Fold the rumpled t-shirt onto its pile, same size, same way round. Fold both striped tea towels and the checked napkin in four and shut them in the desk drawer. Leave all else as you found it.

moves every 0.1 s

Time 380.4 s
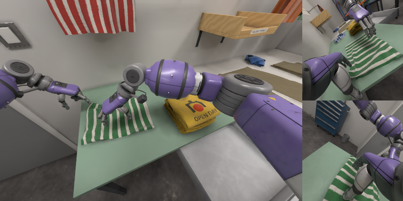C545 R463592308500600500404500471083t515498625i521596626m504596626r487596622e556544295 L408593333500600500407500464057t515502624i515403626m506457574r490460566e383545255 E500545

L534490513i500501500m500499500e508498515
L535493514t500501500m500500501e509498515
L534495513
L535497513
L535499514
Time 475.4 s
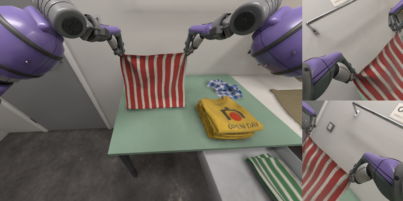C545 R538538362484592537464460584000t514545624i522550626m506551627r488547622e602536275 L466538358511592538473540412000t514452623i522448626m503453626r488453622e400538278 E500545

R500462504507501503500 L499462505508500497500
R500462506507501503500 L499463506508499497500
R500463507507500503500 L499462507508499498500e504486504
R500462508508500503500 L499462508507499498500e504484504
R500462509508501503500 L499462509508500498500
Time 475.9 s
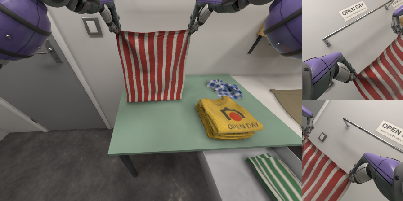C545 R538518366480585548467448579000t514545624i522550626m506550627r488547622e599531277 L466518362515585550476552418000t514452623i522448626m503453626r488453622e402531280 E500545

R499462509507501503500e493486506 L499463509508500498500
R500462510507501503500 L499462510507499498500
R500463511506500502500 L500463511506499498500
R500464512505500502500 L499464512505499499500
R499464514504501502500 L499464514504500499500
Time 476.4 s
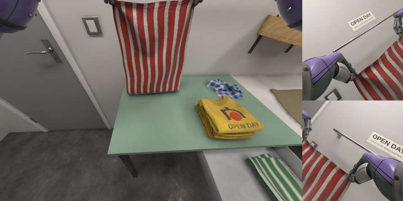C545 R538498372477579557470439573000t514545624i522550626m506550627r488547622e594523281 L466498368516579559479561424000t514452623i522448626m503453626r488453622e407523283 E500545

R499465516504501502500 L499464516504500499500
R499465517504501501500 L499465517504499499500
R499466517504501501500 L499467517504499499500e515479504
R499473514503501501500 L499473514504499499500
R499481511503501501500 L499480511
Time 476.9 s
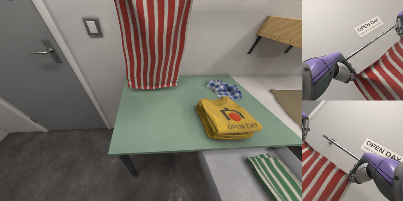C545 R537482381476575561473434570000t514545624i522550625m506550627r488547622e583513286 L465482377517575564480566427000t514452623i522448626m503453626r488453622e416514287 E500545

R500490507 L500491507
L500496502
L500500500501500500500
hold
hold
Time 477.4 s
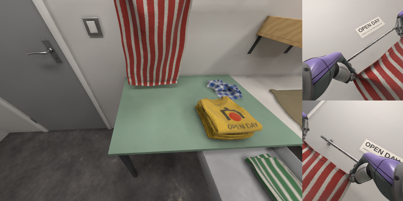C545 R537480382476574563473433569000t514545624i522550625m506550627r488547622e581511287 L465480378517575564480567428000t514452623i522448626m503453626r488453622e418512287 E500545

hold
hold
hold
hold
hold
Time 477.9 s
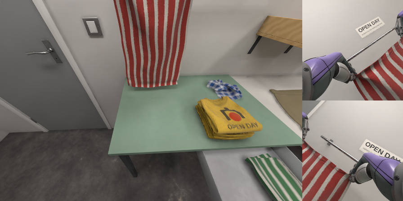C545 R537480382476574563473433569000t514545624i522550625m506550627r488547622e581511287 L465480378517575564480567428000t514452623i522448626m503453626r488453622e417512287 E500545

hold
hold
hold
hold
hold
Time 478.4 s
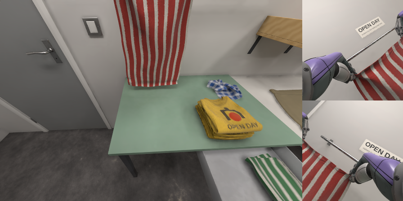C545 R537480382476574563473433569000t514545624i522550625m506550627r488547622e581511287 L465480378517575564480567428000t514452623i522448626m503453626r488453622e417512287 E500545

hold
hold
hold
hold
hold
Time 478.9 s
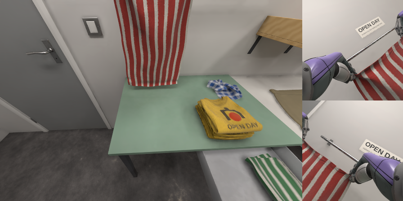C545 R537480382476574563473433569000t514545624i522550625m506550627r488547622e581511287 L465480378517575564480567428000t514452623i522448626m503453626r488453622e417512287 E500545

hold
hold
hold
hold
hold
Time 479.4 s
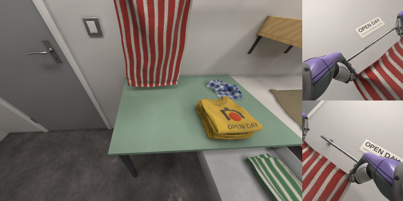C545 R537480382476574563473433569000t514545624i522550625m506550627r488547622e581511287 L465480378517575564480567428000t514452623i522448626m503453626r488453622e417512287 E500545

hold
hold
hold
hold
hold
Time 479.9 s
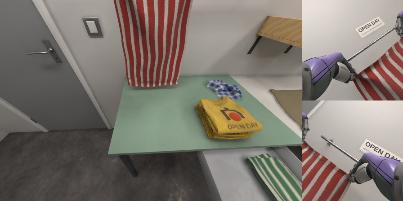C545 R537480382476574563473433569000t514545624i522550625m506550627r488547622e581511287 L465480378517575564480567428000t514452623i522448626m503453626r488453622e417512287 E500545

hold
hold
hold
hold
R500499495 L500499495
R501498489500499500500 L500498489
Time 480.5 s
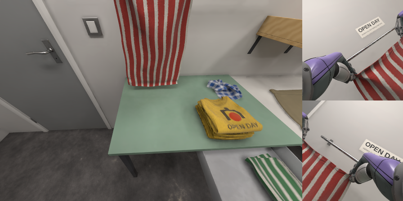C545 R537480382476574563473433569000t514545624i522550625m506550627r488547622e582511287 L465480378517575564480567428000t514452623i522448626m503453626r488453622e417512287 E500545

R502497482 L500496482
R502496478 L501496478
R501496476 L501496476500501500500
R501496476500499501500 L501496476
R501498476 L501497476500501500500
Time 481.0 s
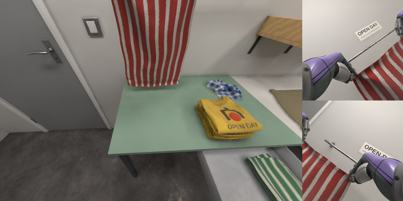C545 R538478370475574563473433569000t514545624i522550625m506550627r488547622e588513283 L466479366518574564480567428000t514452623i522448626m503453626r488453622e412513285 E500545

R502498475500499500500e515501490 L501497475
R502497475e515498488 L501498475500501500500
R502497475499499500500e513499489 L501497475e489498492
R502499475499499500500 L501498475500501500500
R501498475500498500500 L501498475
